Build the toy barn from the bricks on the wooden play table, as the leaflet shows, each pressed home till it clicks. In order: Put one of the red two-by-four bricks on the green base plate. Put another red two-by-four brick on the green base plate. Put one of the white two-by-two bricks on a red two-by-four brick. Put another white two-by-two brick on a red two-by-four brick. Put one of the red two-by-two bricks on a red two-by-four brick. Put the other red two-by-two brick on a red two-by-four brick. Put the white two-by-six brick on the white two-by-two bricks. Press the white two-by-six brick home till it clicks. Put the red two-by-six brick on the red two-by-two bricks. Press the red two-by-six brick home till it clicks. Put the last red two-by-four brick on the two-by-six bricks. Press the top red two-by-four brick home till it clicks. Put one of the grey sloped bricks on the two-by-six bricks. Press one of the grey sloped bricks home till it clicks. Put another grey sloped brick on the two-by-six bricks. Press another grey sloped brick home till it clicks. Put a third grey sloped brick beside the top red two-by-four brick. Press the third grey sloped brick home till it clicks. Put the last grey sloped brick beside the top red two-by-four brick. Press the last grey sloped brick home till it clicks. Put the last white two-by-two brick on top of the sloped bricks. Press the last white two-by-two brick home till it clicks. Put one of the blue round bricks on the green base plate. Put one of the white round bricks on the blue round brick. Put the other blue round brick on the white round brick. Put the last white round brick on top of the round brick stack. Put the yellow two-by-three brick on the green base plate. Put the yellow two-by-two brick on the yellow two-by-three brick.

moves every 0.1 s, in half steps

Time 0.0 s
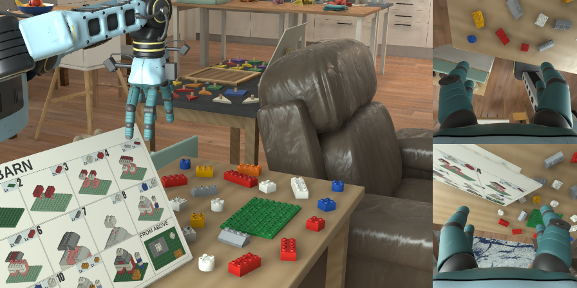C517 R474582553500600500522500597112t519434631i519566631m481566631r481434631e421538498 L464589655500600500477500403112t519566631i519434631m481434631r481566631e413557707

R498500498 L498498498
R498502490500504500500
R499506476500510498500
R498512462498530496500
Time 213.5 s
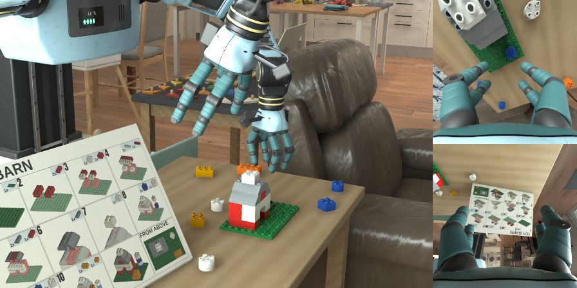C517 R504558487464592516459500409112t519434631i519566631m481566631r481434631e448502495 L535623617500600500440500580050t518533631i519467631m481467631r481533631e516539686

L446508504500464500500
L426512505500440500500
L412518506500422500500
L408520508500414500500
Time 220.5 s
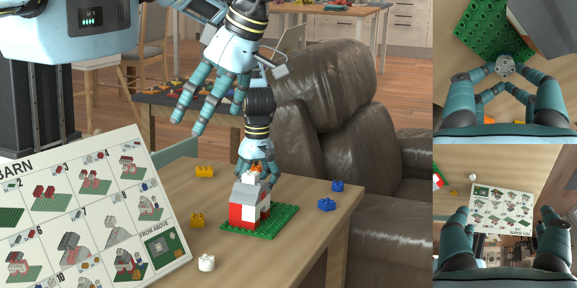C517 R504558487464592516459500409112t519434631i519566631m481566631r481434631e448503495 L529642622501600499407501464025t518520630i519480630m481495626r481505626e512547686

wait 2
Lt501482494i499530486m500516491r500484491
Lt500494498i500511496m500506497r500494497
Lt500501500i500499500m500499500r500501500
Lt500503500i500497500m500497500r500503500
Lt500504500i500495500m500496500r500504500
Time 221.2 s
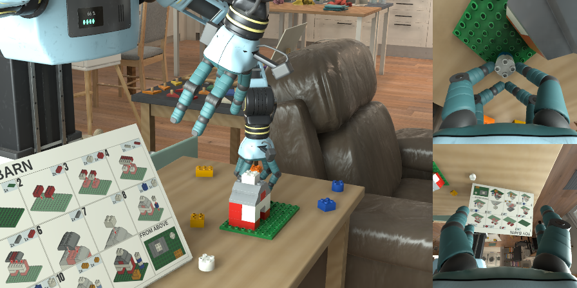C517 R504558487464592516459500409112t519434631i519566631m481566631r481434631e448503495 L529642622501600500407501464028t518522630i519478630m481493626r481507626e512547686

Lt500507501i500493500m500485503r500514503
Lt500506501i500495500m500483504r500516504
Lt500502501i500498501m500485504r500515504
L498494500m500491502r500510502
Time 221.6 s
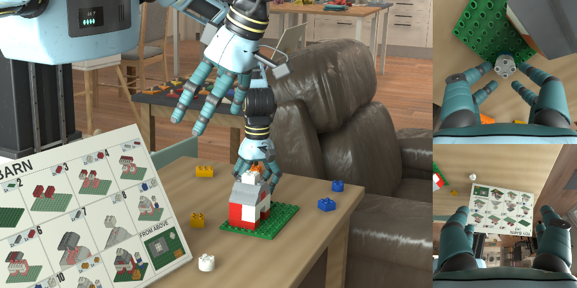C517 R504558488464592516459500409112t519434631i519566631m481566631r481434631e448502495 L529642623500600500407500464041t518529631i519472631m481478630r481522630e512547686

L498478500m500495501r500506501
L500456500t500504500i500495500m500492501r500508501
L506420504t500505500m500493500
L520392511500502500500r500505500
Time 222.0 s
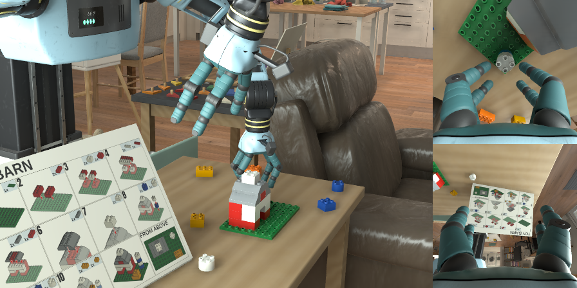C517 R504558487464592516459500409112t519434631i519566631m481566631r481434631e448502495 L529636623501600500407501464046t518531631i519469631m481470631r481530631e512544688

L555394530502504500500m500497500r500503500
L592418550502508500500
L623462567500510502500
L639500576500510502500
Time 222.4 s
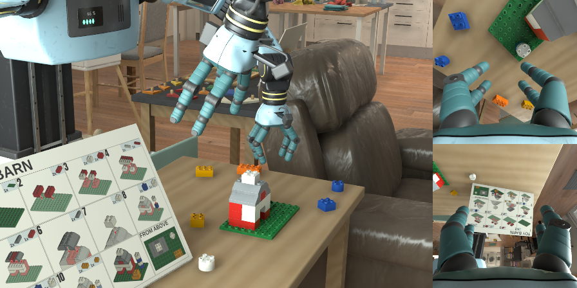C517 R504558487464592516459500409112t519434631i519566631m481566631r481434631e448502495 L542622629501600500405501467050t518533631i519467631m481467631r481533631e511536693

L645522580500510500500
L643530580500508500500
L635530576500508498500
L621528567500508498500
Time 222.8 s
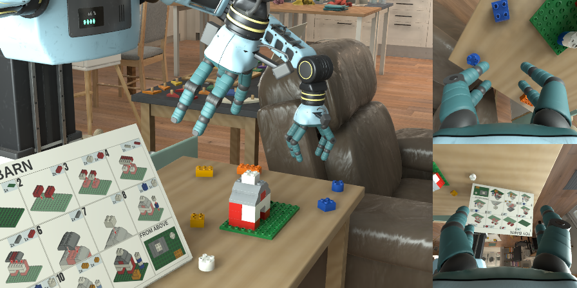C517 R504558488464592516459500409112t519434631i519566631m481566631r481434631e448502494 L566626643499600500404499472050t518533631i519467631m481467631r481533631e514538689

L598532556
L574534543e524526445
L545536526502502496500
L521532513
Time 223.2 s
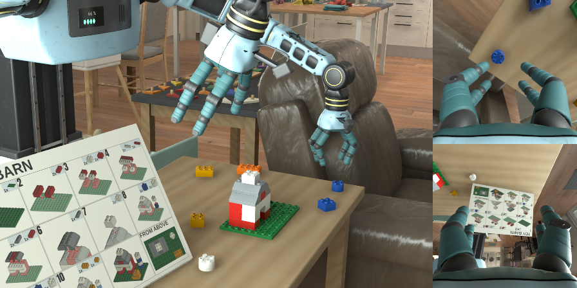C517 R504558488464592516459500409112t519434631i519566631m481566631r481434631e448502494 L580632651499600499403499475050t518533631i519467631m481467631r481533631e518543681

L506522504
hold
hold
L496500500
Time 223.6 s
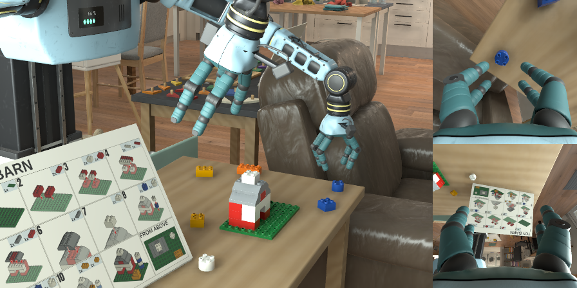C517 R504558488464592516459500409112t519434631i519566631m481566631r481434631e448502494 L582635651500600500403500475050t518533631i519467631m481467631r481533631e518545679

hold
hold
L500510502
L504524506
L506542508500502500500
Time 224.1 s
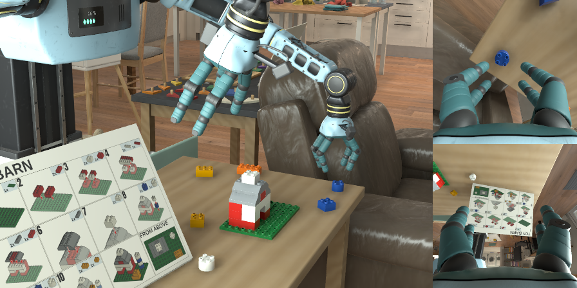C517 R504558488464592516459500409112t519434631i519566631m481566631r481434631e448502494 L582636652500600500403500475050t518533631i519467631m481467631r481533631e519546677

L506552508
L502552506
L500546504t500496500i500504500m500504500r500496500
L498534502t500493499i500511498m500511498r500489498
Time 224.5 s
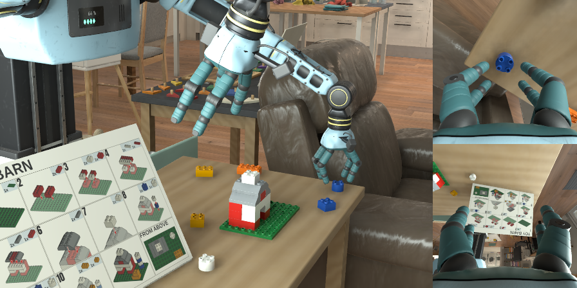C517 R504558488464592516459500409112t519434631i519566631m481566631r481434631e448502494 L583645653499600500403499476049t518532631i519467631m481468631r481532631e519551670

L496524500t500496500i500505500m500504500r500496500
Lt500488500i500512500m500512500r500488500
Lt500496500i500505500m500505500r500495500
L496500500t500485495i500523492m500523492r500477492
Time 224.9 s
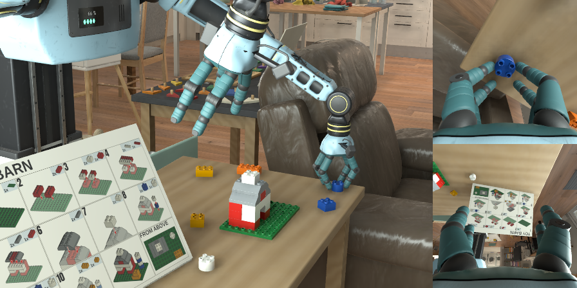C517 R504558488464592516459500409112t519434631i519566631m481566631r481434631e448502494 L583649653500600500403500476029t518523631i519477631m481478631r481522631e519553667

Lt500501500i500499500m500505500r500496500
Lt500492498i500512496m500509497r500491497
Lt500480493i500529487m500519491r500481491
Lt500470485i500543474m500534477r500466477
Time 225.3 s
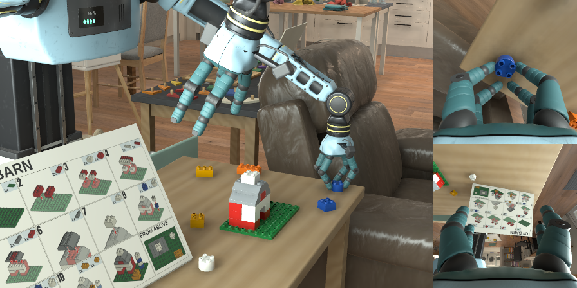C517 R504558488464592516459500409112t519434631i519566631m481566631r481434631e448502494 L583649653500600500403500476026t518521630i519479630m481492627r481508627e519553667

L498494500t500471485i500543473m500528480r500472480
L498478498t500471486i500542474m500525483r500475483
L492460496t501473488i500541476m500523485r500477485
L469440483500506500500t501474489i500540478m500522486r500478486
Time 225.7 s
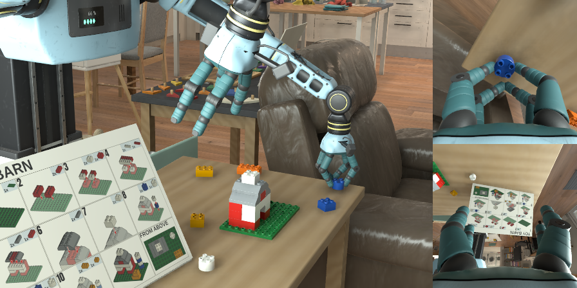C517 R504558487464592516459500409112t519434631i519566631m481566631r481434631e448502494 L583646653500600500403500476024t518520630i519479630m481495626r481505626e519551670

L435430465498512500500t500475489i500539478m500521486r500479486
L398436444500522500500t500476490i500538479m500520487r500480487
L371450429500528502500t500477490i500537480m500519488r500481488
L355462420500534502500t500478491i500536481m500518489r500482489
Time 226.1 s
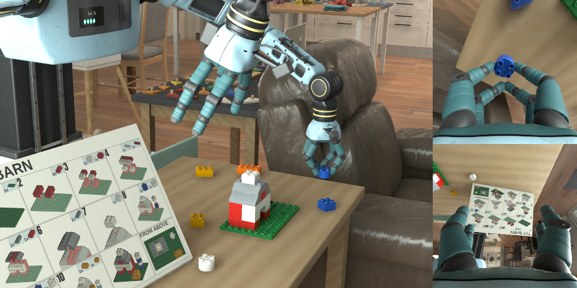C517 R504558488464592516459500409112t519434631i519566631m481566631r481434631e448502494 L570636645501600501401501486025t519520630i519479631m481495626r481505626e515543685

L351468416498536502500i500536482e487472535
L351470416498536504500i500535482m500517489
L355472418498534504500m500517490r500483490
L369478426500528504500t500479492
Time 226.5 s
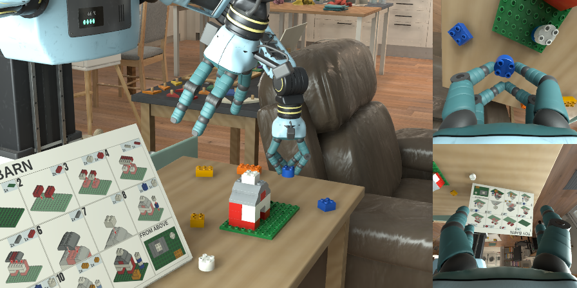C517 R504558487464592516459500409112t519434631i519566631m481566631r481434631e448503495 L546631631501600500400501506025t518520630i519479631m481495626r481505626e513539690

L390488439500522502500i500535483
L426510459
L457526476
L480530489i500534483m500516491r500484491
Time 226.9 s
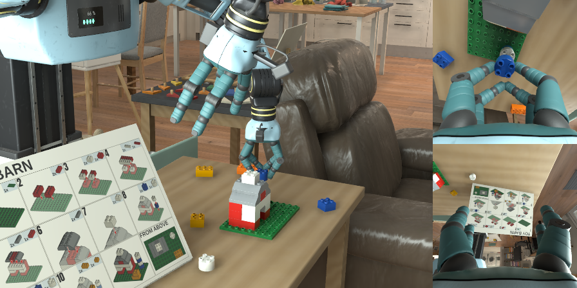C517 R504558487464592516459500409112t519434631i519566631m481566631r481434631e448502495 L532631623501600500401501516025t518520630i519479631m481495626r481505626e512542689

L494522498
Lt500480492i500533484m500515491
L498504502
Lr500485491
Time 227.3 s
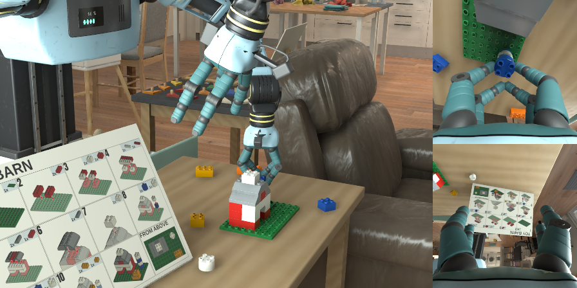C517 R504558488464592516459500409112t519434631i519566631m481566631r481434631e448502494 L531634623500600500401500516025t518520630i519479631m481495626r481505626e512544688

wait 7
L498500500
L498502500498498498500
hold
L498504500
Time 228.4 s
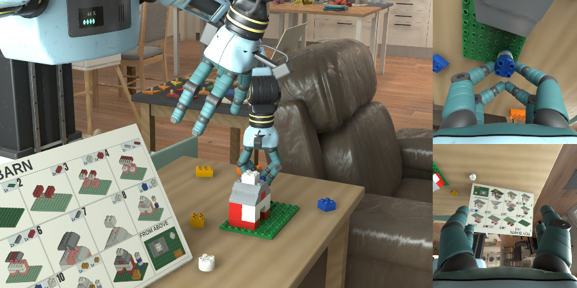C517 R504558487464592516459500409112t519434631i519566631m481566631r481434631e448502495 L531635623501600500401501515025t518520630i519479631m481495626r481505626e512544688

L498506500
L498506500
L498506500
L498506500
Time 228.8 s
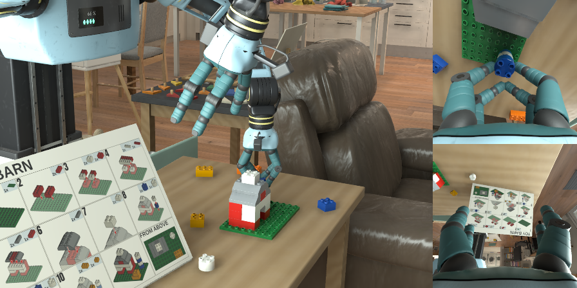C517 R504558487464592516459500409112t519434631i519566631m481566631r481434631e448502495 L531636623501600499401501515025t518520630i519479631m481495626r481505626e512544688

L498508500
L498510500
L498510500
L498514500
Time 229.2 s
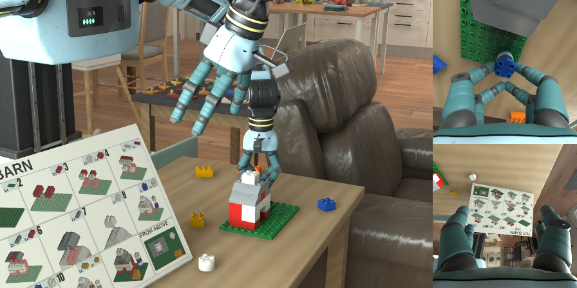C517 R504558488464592516459500409112t519434631i519566631m481566631r481434631e448502495 L531637623501600499401501515025t518520630i519479631m481495626r481505626e512545688

L498516500
L498516500
L498506502
L498500502502500500500t500480493i501533483r500484491
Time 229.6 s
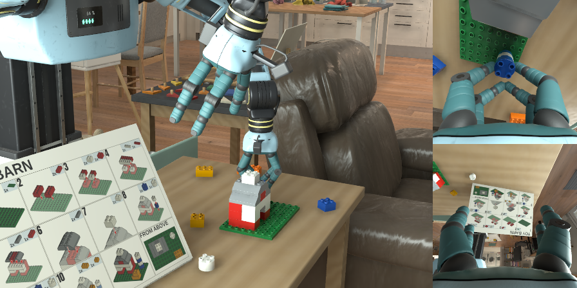C517 R504558488465592516459500409112t519434631i519566631m481566631r481434631e448503495 L531638623501600499401502515025t518520630i519479631m481495626r481505626e512545687

hold
L498500500
hold
hold
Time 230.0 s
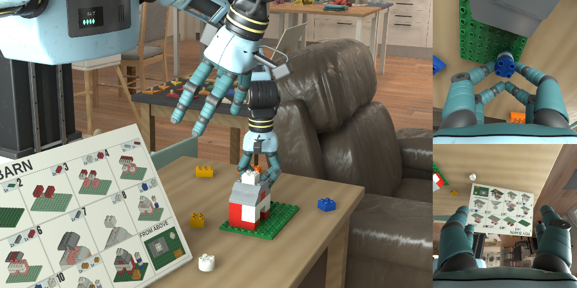C517 R504558487464592516459500409112t519434631i519566631m481566631r481434631e448503495 L531637623501600499401501515025t518521630i519479631m481495626r481505626e512545687

Li501532484r500485492
hold
Lt500490497i501517494m500508496r500492496
Lt501500500i500501500m500499500r500500499
Lt500502500i500498500m500498500r500502500
Lt500504500i500496500m500496500r500504500
Lt500508500i500493500m500487502r500513502
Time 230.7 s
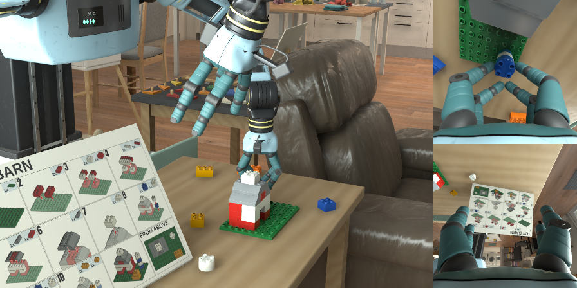C517 R504558487464592516459500409112t519434631i519566631m481566631r481434631e448503495 L531638623501600500401501515032t519524630i519476631m481491627r481509627e512545687

Lt500508500i500493500m500484503r500516503
Lt500502500i500497500m500485503r500515503
Lm500490502r500510502
L498488500t500498501m500494502r500506502
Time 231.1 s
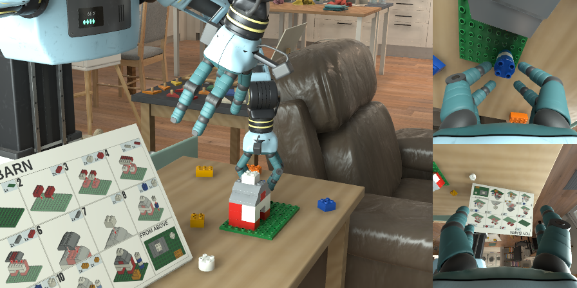C517 R504558488464592516459500409112t519434631i519566631m481566631r481434631e448502494 L531638623501600500401501515041t519528630i519471631m481475630r481525630e512545687

L498470500m500496501r500504501
L498440500500502500500t500505500i500496500m500493501r500507501
L498404502500506500500t500505500
L496376492500516500500i500496500m500495500r500505500
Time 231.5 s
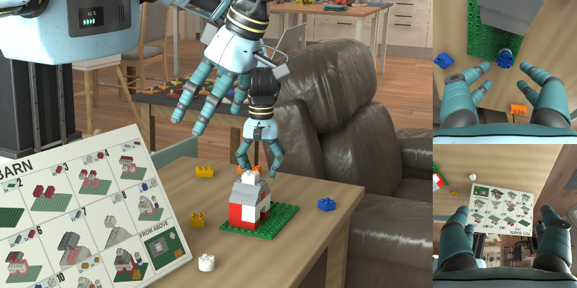C517 R504558487464592516459500409112t519434631i519566631m481566631r481434631e448502495 L531627623501600499401502517047t519532631i519469631m481469631r481531631e512541690

L491358476500530502500
L478378443502542502500e523482483
L466420404502550502500e541520438
L455472372502554502500e550554398
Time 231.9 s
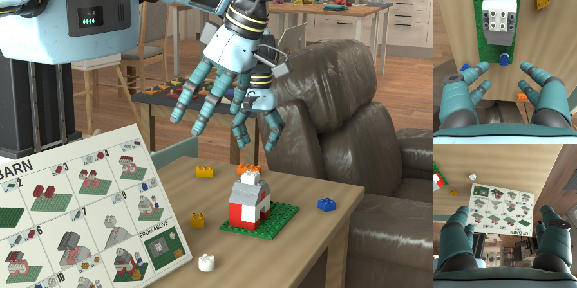C517 R504558488464592516459500409112t519434631i519566631m481566631r481434631e448502495 L528609612501600499408501539049t519533631i519467631m481467631r481533631e515537689

L450510354502556500500
L446534348500556500500
L444542348500554500500
L444544348500554500500
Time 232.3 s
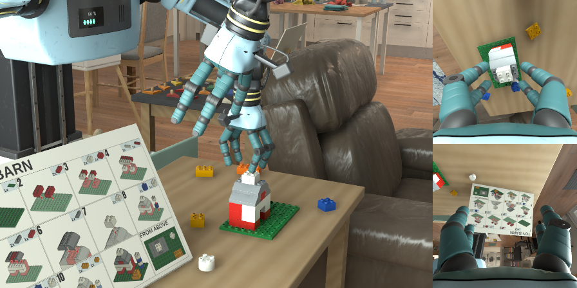C517 R504558487464592516459500409112t519434631i519566631m481566631r481434631e448502494 L520614587500600500425500566049t519533631i519467631m481467631r481533631e522549667

L444546348498554500500
L444546350498554500500e487532343
L446546350498554500500e474520345
L450544356498550498500
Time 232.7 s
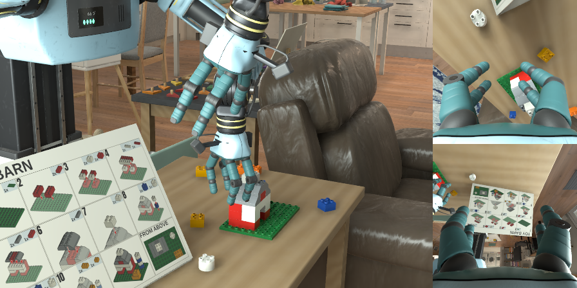C517 R504558487464592516459500409112t519434631i519566631m481566631r481434631e448502494 L511622562499600501449499586049t519533631i519467631m481467631r481533631e520556640

L453540368498544498500
L461538390496534498500
L468540415496524500500
L478540443496514500500
